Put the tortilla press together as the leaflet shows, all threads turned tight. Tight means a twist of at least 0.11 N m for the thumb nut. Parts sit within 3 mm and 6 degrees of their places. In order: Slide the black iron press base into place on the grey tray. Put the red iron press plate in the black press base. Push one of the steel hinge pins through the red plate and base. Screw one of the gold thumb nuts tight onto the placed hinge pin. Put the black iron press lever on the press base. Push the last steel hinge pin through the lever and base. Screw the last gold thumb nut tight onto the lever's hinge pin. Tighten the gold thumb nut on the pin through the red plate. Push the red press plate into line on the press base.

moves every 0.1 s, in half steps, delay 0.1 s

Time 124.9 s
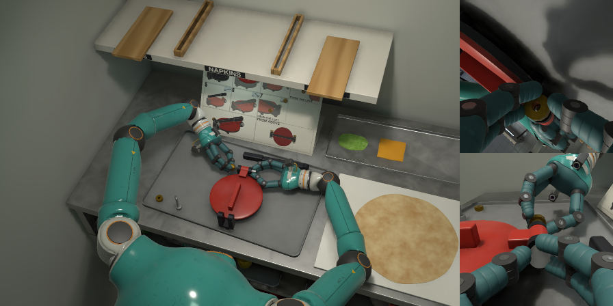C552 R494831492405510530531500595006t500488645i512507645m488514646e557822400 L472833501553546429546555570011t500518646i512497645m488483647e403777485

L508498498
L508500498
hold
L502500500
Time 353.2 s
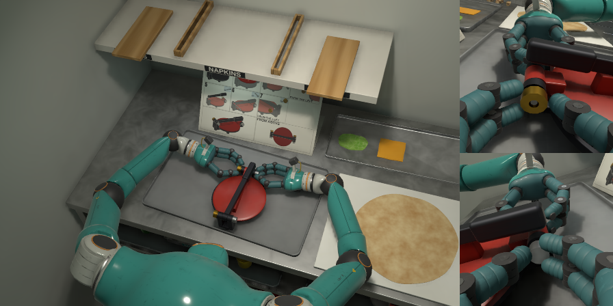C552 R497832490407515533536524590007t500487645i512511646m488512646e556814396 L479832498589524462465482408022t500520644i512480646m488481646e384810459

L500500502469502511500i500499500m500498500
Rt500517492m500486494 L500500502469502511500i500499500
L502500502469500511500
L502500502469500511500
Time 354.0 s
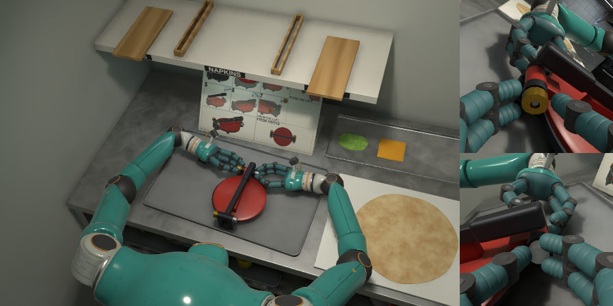C552 R497832490407514533536524590007t500488645i512511646m488512646e556814396 L479832498586521453470445422025t500522645i512479646m488479646e393807461

Lt500496500i500504500m500503500
Lt500495500i500505500m500504500
hold
Lt500495500i500505500m500504500
Lt500501500m500504500
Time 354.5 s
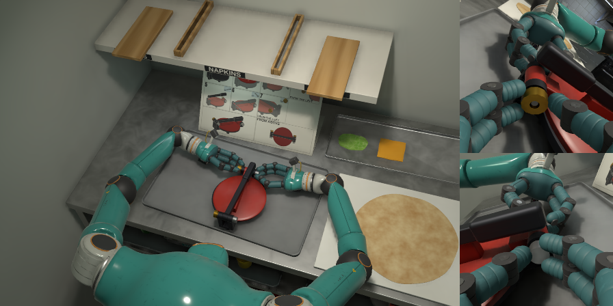C552 R497832490407514533536524590007t500488645i512511646m488512646e556814396 L479832498586521453470445422017t500518646i512484647m488482646e392807461

Lt500499499i500501500m500499500
Lt500490496i500506498m500506498
Lt500481492i500512495m500511495
L500500500502500498500t500476489i500516493m500517494
L500502500513500495500i500516493m500516494e484498500
L500502500525500491500i500516493m500517493
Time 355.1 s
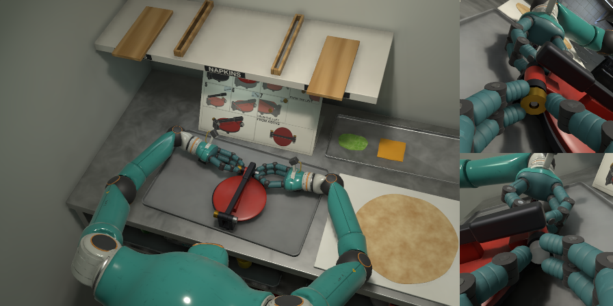C552 R497832490407514533536524590007t500488645i512511646m488512646e556814396 L479832498586521453469447421013t500515645i512486646m488484646e391806461

L498500500531500489500m500516494
L498502498533498488500t500479490
L498502498533498488500m500515494
L498502500533500488500
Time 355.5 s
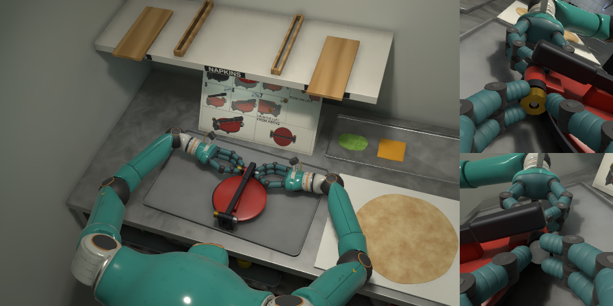C552 R497832490407514533536524590007t500488645i512511646m488512646e556814396 L479832498588524459466470411013t500515645i512486646m488484646e385808460

L498502500533502488500
L498504500531500489500t500480490i500514494
L498506500519500492500
L498506502508500497500
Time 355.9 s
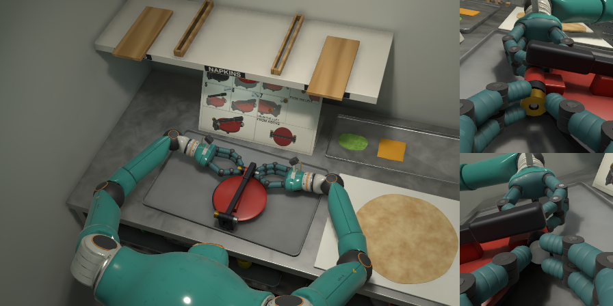C552 R497832490407514533536524590007t500488645i512511646m488512646e556814396 L479831497590524464464493407012t500515645i512487645m488484646e382811458

hold
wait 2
L498504502
Lt500482492i500511496m500513495
L498504502498500502500t500493497i500505498m500506498
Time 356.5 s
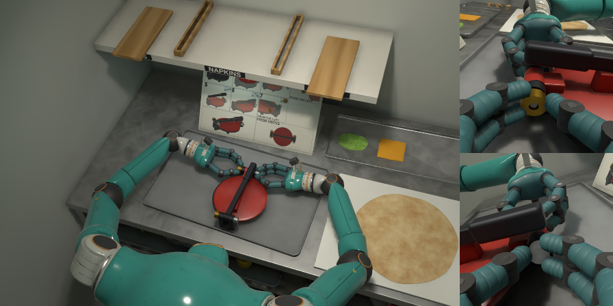C552 R497832490407514533536524590007t500488645i512511646m488512646e556814396 L479831497590524464464495407013t500515645i512487646m488484646e382811458

L498506502496500502500t500501500i500499500m500499500
L500506504489500505500t500502500i500498500m500498500
L500504504479500508500t500503500i500496500m500497500
L500504502475500511500i500496500m500496500
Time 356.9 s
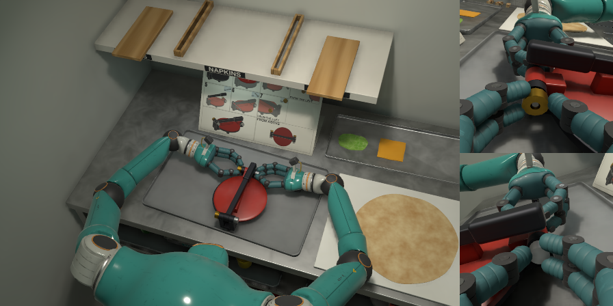C552 R497832490407514533536524590007t500488645i512511646m488512646e556814396 L479832498589524462465485408018t500519645i512486646m488482646e384810459

L500502502473500511500t500501499i500497500m500498500
L500498502473500511500
L500498500473500511500e519484510
L502500500473500509500
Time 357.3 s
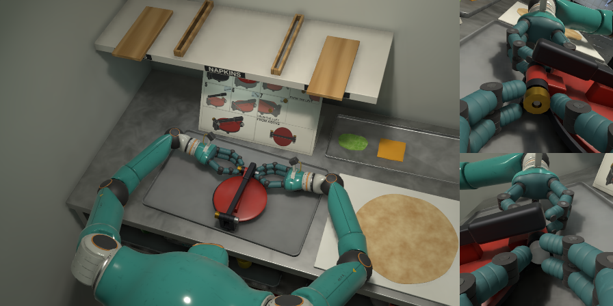C552 R497832490407515533535524590007t500488645i512511646m488512646e556814396 L479832498587523457467463413022t500520645i512483646m488480646e387808460

L500500502473500509500i500498500
L500504500471502511500t500501501i500497501
L502498502473502511500m500499500
L500500502483500506500t500501501
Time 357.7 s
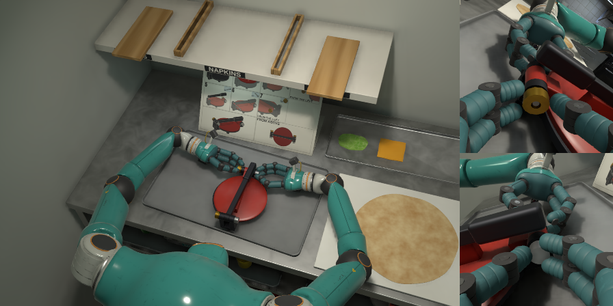C552 R497832490407514533536524590007t500488645i512511646m488512646e555814396 L479832498585520452470443423024t500521645i512481646m488480646e393806461

L500500500t500501500
Li500499500
Lt500498500i500502500m500502500
Lt500495500i500505500m500509500
Ri500490496m500485493 Lm500504500
